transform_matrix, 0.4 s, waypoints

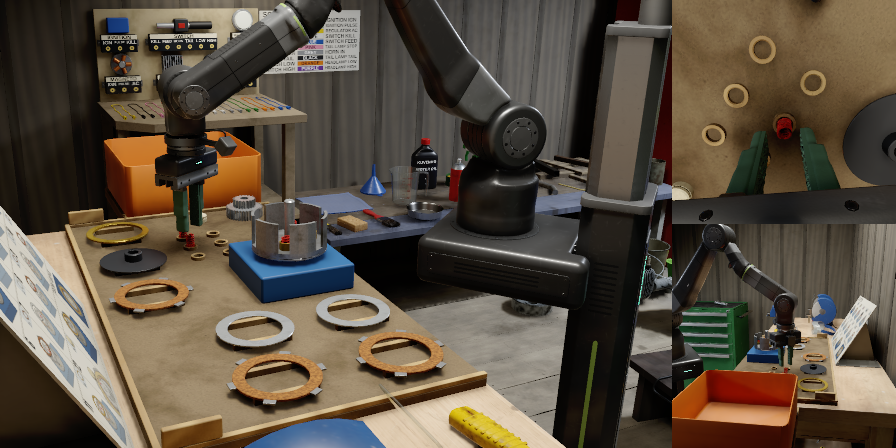R 500 360 942, 0 0 -100, 3 100 0, 27. Base. Camera -251 1359 1357, 41 -86 -32, -90 -43 2
matrix: -1.000 0.026 0.001 0.500 0.026 1.000 0.000 0.360 -0.001 0.000 -1.000 0.942; gripper: 0.027
base: 0.000 0.000 0.000

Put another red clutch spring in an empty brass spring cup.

matrix: -1.000 0.026 0.001 0.501 0.026 1.000 0.001 0.361 -0.001 0.001 -1.000 0.925
